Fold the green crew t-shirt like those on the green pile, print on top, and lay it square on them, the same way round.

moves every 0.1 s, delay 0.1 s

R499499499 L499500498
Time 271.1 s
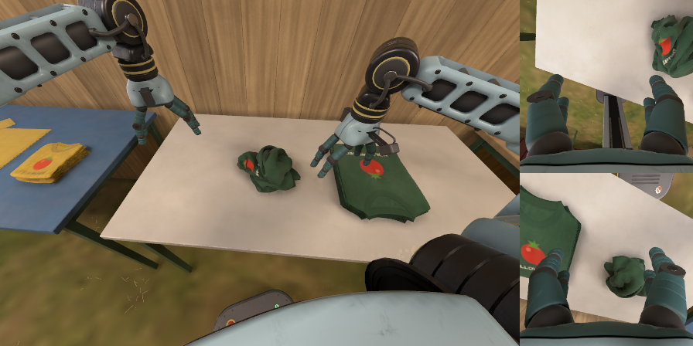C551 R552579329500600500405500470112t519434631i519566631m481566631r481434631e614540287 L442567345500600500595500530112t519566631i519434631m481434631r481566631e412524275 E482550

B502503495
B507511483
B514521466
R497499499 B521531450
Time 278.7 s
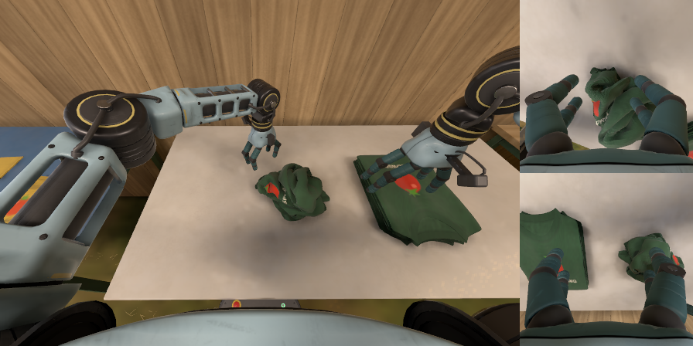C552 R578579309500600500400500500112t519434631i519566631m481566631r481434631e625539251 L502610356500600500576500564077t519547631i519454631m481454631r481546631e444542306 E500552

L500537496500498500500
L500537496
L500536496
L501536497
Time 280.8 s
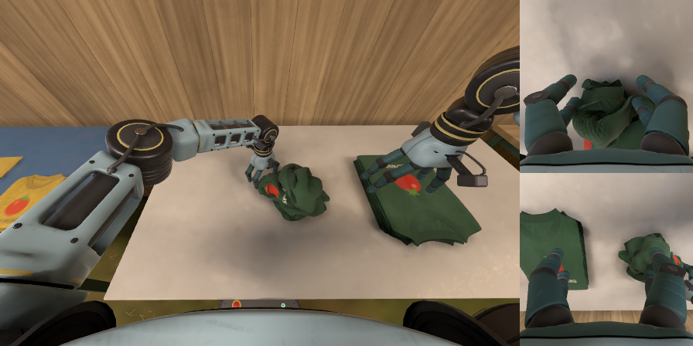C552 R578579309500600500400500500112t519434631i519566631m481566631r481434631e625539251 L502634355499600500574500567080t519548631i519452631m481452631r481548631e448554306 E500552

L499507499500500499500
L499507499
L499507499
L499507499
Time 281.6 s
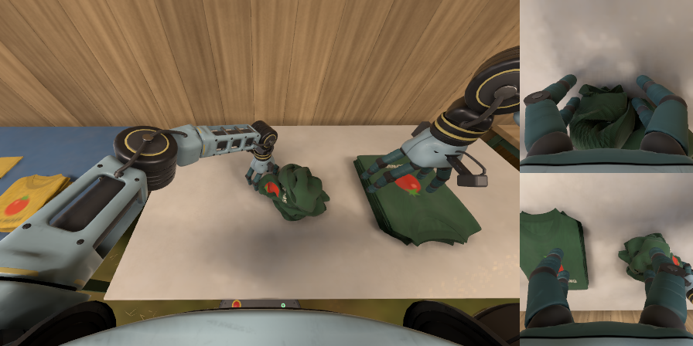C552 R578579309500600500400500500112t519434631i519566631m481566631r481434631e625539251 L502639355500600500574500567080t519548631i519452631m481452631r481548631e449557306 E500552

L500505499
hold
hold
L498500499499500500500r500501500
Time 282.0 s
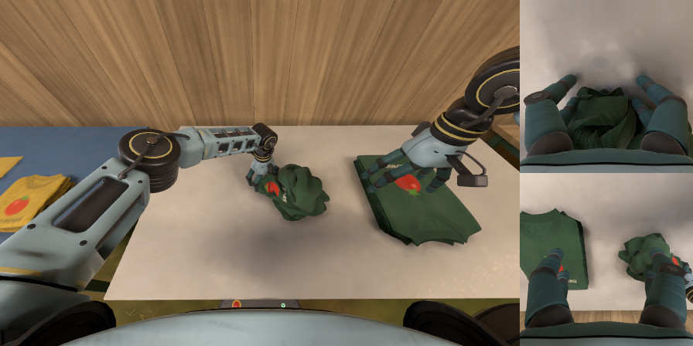C552 R578579309500600500400500500112t519434631i519566631m481566631r481434631e625539251 L503640355500600500574499567080t519548631i519452631m481452631r481547631e450558306 E500552

hold
hold
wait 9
L500500497t500494500i500505500m500505500r500495500
L502500496
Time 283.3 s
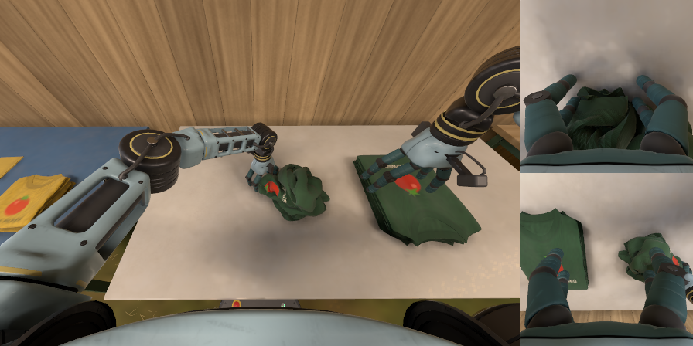C552 R578579309500600500400500500112t519434631i519566631m481566631r481434631e625539251 L503640355501600499574500567080t519548631i519452631m481452631r481548631e450558306 E500552

L503499495t500494500i500505500m500505500r500494500
L503499495501500500500t500494500i500505500m500505500r500494500
L502499495t500494500i500505500m500505500r500494500
L502498495t500495500i500505500m500505500r500494500
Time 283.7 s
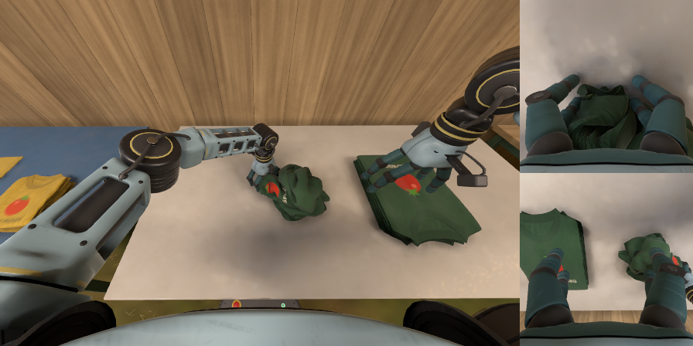C552 R578579309500600500400500500112t519434631i519566631m481566631r481434631e625539251 L504640354500600500574500567068t519541631i519457631m481457631r481543631e450558306 E500552

Lt500495500i500505500m500505500r500494500
Lt500495500i500505500m500505500r500495500
Lt500495500i500505500m500505500r500495500
Lt500495500i500505500m500505500r500495500
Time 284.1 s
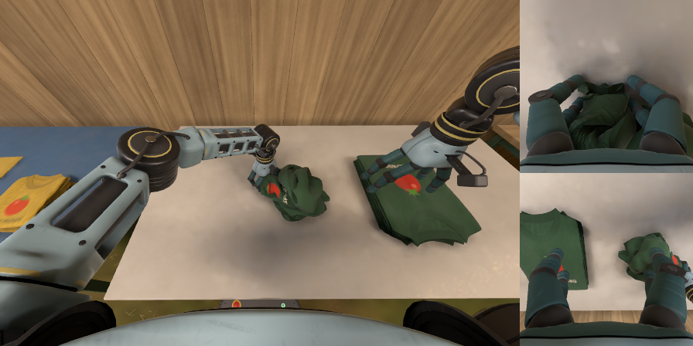C552 R578579309500600500400500500112t519434631i519566631m481566631r481434631e625539251 L504640353500600500574500567056t519535631i519462631m481462631r481538631e450557306 E500552

Lt500495500i500505500m500505500r500495500
Lt500495500i500505500m500505500r500495500
Lt500495500i500505500m500505500r500495500
Lt500495500i500505500m500505500r500495500
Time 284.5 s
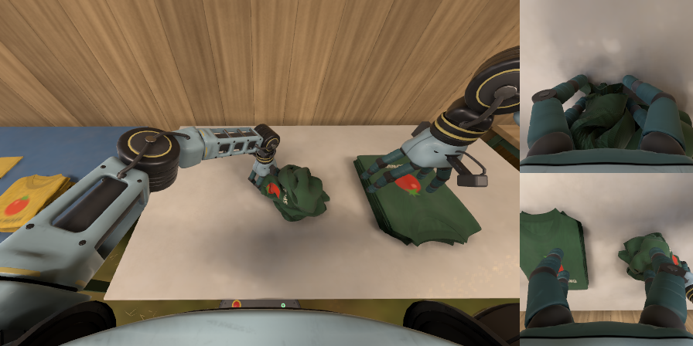C552 R578579309500600500400500500112t519434631i519566631m481566631r481434631e625539251 L504640353500600500574500567045t519529631i519467631m481467631r481533631e450557306 E500552

Lt500495500i500505500m500505500r500495500
Lt500495500i500505500m500505500r500495500
Lt500495500i500505500m500505500r500495500
Lt500495500i500505500m500505500r500499500
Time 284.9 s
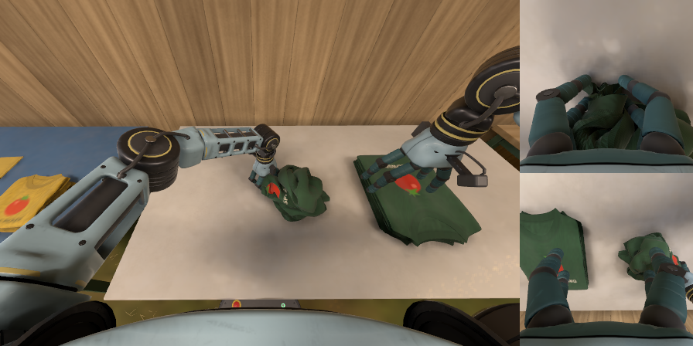C552 R578579309500600500400500500112t519434631i519566631m481566631r481434631e625539251 L504640353500600500574500567034t519523631i519473631m481472631r481529631e450557306 E500552

Lt500495500i500505500m500505500r500501500
Lt500495500i500505500m500506500
Lt500495500i500505500m500506500
Lt500495500i500505500m500506500
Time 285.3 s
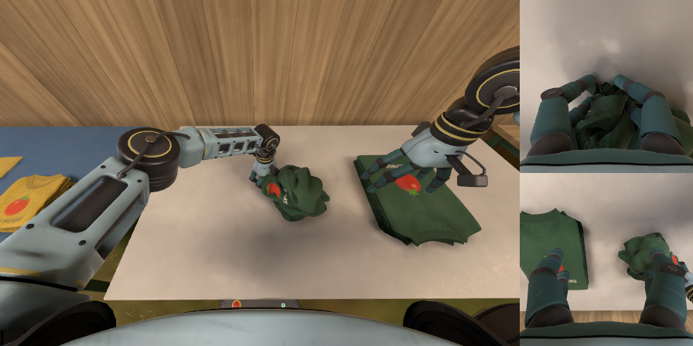C552 R578579309500600500400500500112t519434631i519566631m481566631r481434631e625539251 L504640353500600500574500567022t519517631i519478631m481477631r481529631e450557306 E500552

Lt500495500i500505500m500506500
Lt500495500i500505500m500506500
Lt500495500i500505500m500506500
Lt500495500i500505500m500506499
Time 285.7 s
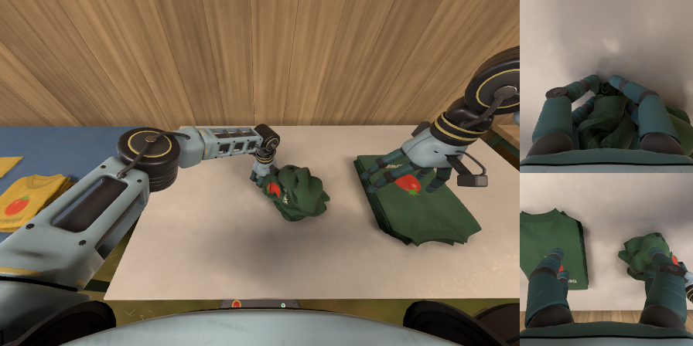C552 R578579309500600500400500500112t519434631i519566631m481566631r481434631e625539251 L504640353500600500574500567011t519511631i519484631m481482632r481529631e450557306 E500552

Lt500495500i500505500m500506499
Lt500495500i500505500m500506499
Lt500495500i500505500m500505500
Lt500495500i500505500m500505500
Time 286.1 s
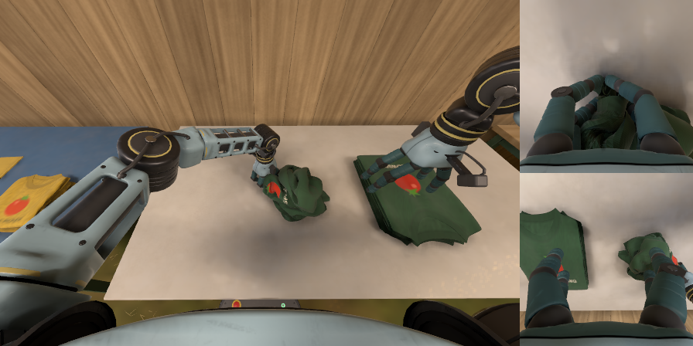C552 R578579309500600500400500500112t519434631i519566631m481566631r481434631e625539251 L504640353500600500574500567000t519505631i519489631m481488631r481529631e450557306 E500552

Li500506500m500505500
Li500507499m500506500
Li500508499m500506500
Li500509499m500506500
Li500506498m500503499r500498500
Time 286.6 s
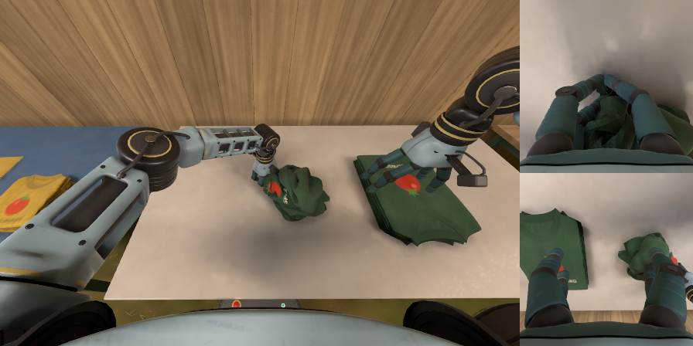C552 R578579309500600500400500500112t519434631i519566631m481566631r481434631e625539251 L504640353500600500574500567000t519503632i519491633m481494632r481530631e450557306 E500552

L500501499500500500500t500485491i500523487m500518489r500479494
Lt500475483i500537473m500532475r500463484
L499501499t500468476i500545461m500537466r500455475
Lt500470477m500534469r500460477
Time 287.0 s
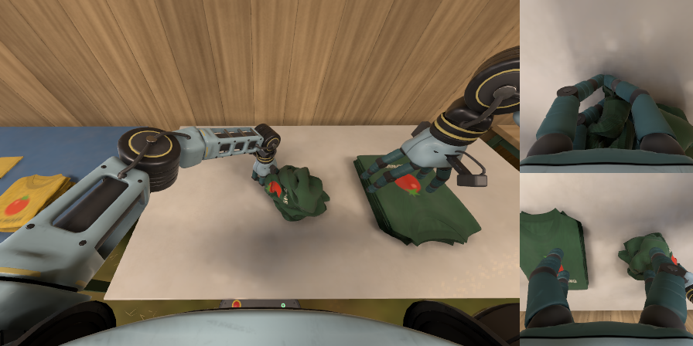C552 R578579309500600500400500500112t519434631i519566631m481566631r481434631e625539251 L504640353500600500574500567000t519501631i519492633m481502628r481521629e450557306 E500552

hold
Li500544462
Lt500471478
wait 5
L497489498e499491502
L495478498
L494467497
L493464497
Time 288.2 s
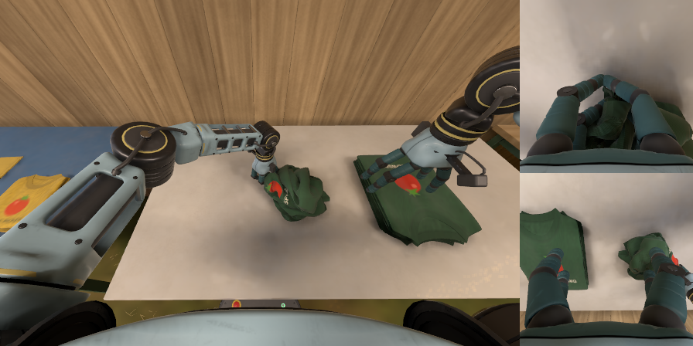C552 R578579309500600500400500500112t519434631i519566631m481566631r481434631e625539251 L504636353500600500574500567000t519501631i519492633m481502629r481521629e449555306 E500552

L492464496
L492464496499501500500
L490465495499502500500
L489466494499503500500
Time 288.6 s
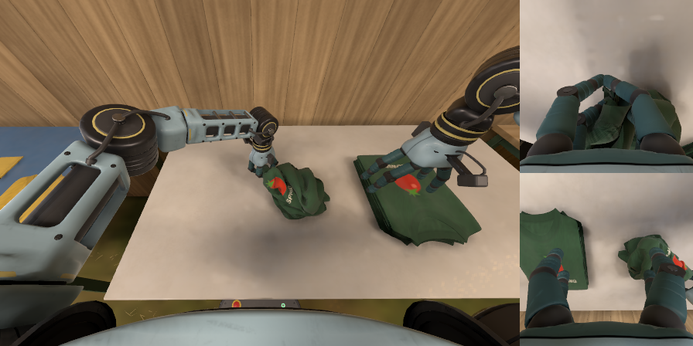C552 R578579309500600500400500500112t519434631i519566631m481566631r481434631e625539251 L501624352500600500575500567000t519501631i519492633m481502629r481521629e443547307 E500552

L488466493500503500500
L487466493500503500500
L487466493500503500500
L487466493499504500500
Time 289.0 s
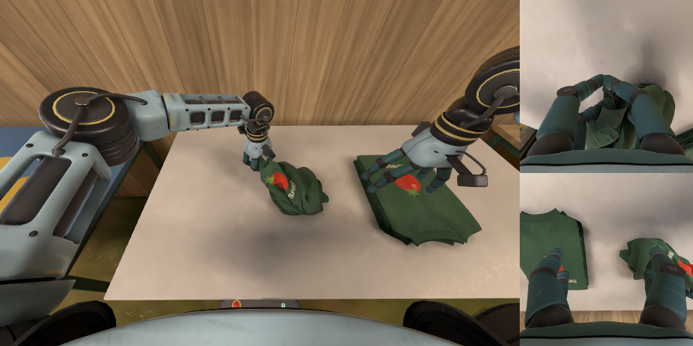C552 R578579309500600500400500500112t519434631i519566631m481566631r481434631e625539251 L498613350500600501577500564000t519501631i519492633m481502629r481521629e437540306 E500552

L487466493499504500500
L487467493499504500500
L487467493
L487466493500503500500
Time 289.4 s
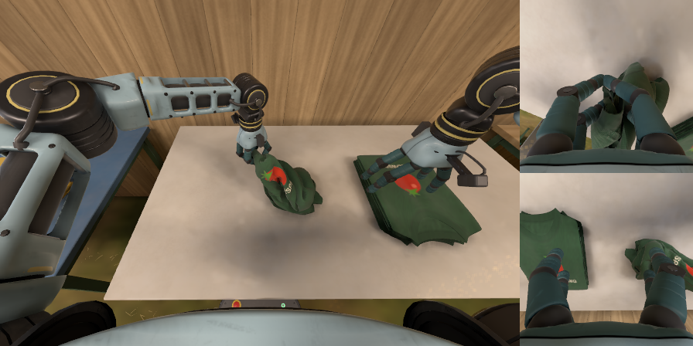C552 R578579309500600500400500500112t519434631i519566631m481566631r481434631e625539251 L494601348500600500579500561000t519501631i519492633m481502629r481521629e432534305 E500552

L487466493500503500500
L488468493500504500500
L491477495
hold
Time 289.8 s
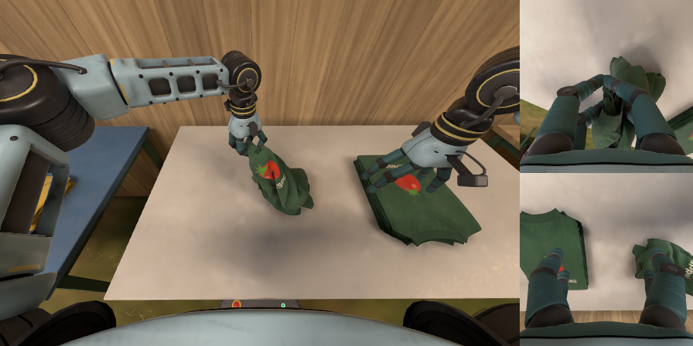C552 R578579309500600500400500500112t519434631i519566631m481566631r481434631e625539251 L490590346500600501582499558000t519501631i519492633m481502628r481521629e426528302 E500552

hold
hold
hold
hold
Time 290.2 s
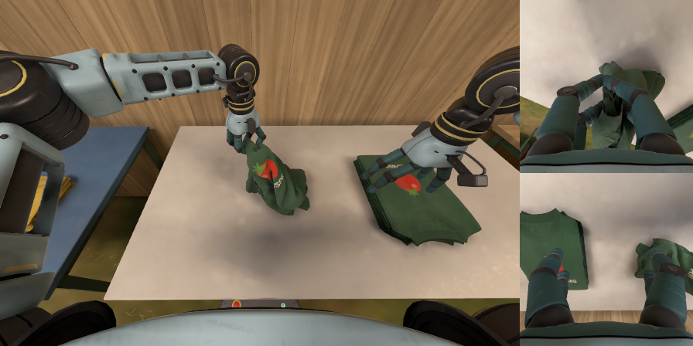C552 R578579309500600500400500500112t519434631i519566631m481566631r481434631e625539251 L489589346500600500582500557000t519501631i519492633m481502628r481521629e426528302 E500552

hold
hold
hold
hold
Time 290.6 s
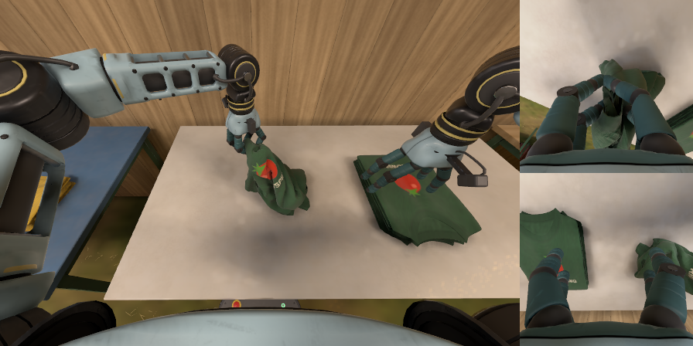C552 R578579309500600500400500500112t519434631i519566631m481566631r481434631e625539251 L489589346500600500582500557000t519501631i519492633m481502628r481521629e426528302 E500552

hold
hold
hold
hold
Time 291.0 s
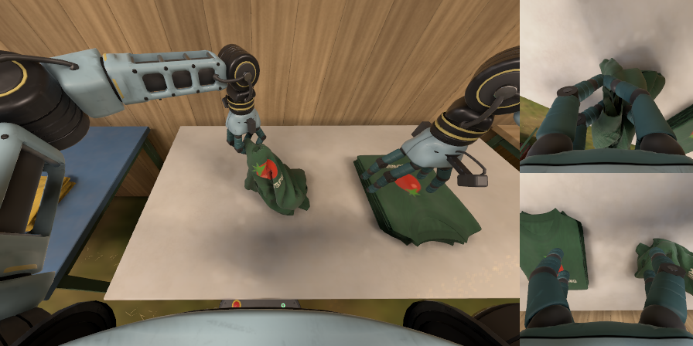C552 R578579309500600500400500500112t519434631i519566631m481566631r481434631e625539251 L489589346500600500582500557000t519501631i519492633m481502628r481521629e426528302 E500552

hold
hold
L499485498505504499500
L499471498510507499500e491482491
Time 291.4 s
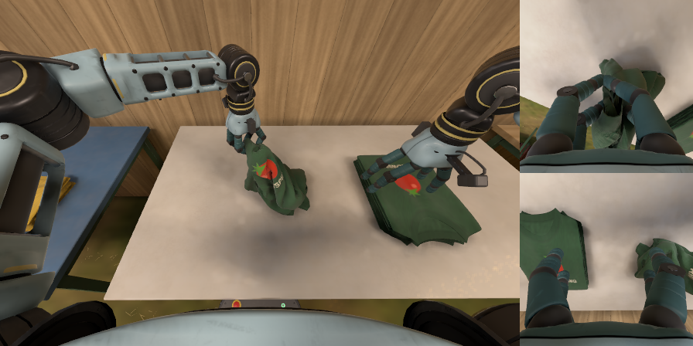C552 R578579309500600500400500500112t519434631i519566631m481566631r481434631e625539251 L489589346500600500582500557000t519501631i519492633m481502628r481521629e426528302 E500552

L499459497515510498500
L498456497516511498500
L498456496516511498500
L498457497516511498500
